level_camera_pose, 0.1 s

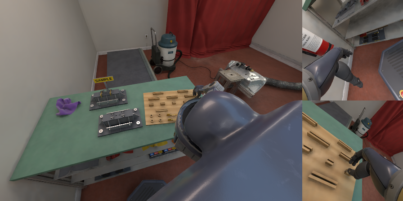R 369 649 637, -2 100 8, -11 -8 99, 15, tips 15 32 124, 23 62 125, 7 62 125, -10 40 66, -22 39 59. L -236 988 -227, 0 100 0, 70 0 -71, 96, tips 15 12 123, 21 -106 124, 4 -106 125, -13 -107 122, -28 -104 102. Base. Head -45 48. Camera 1604, 0 74 67, 100 0 0
R592662409498600508489492599015t500500500i500500500m500500500r500500500l500500500 L441747193500600500570500429096t500500500i500500500m500500500r500500500l500500500 B500500500 E500500

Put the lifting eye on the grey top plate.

R599663411499600508489492599015r500499500
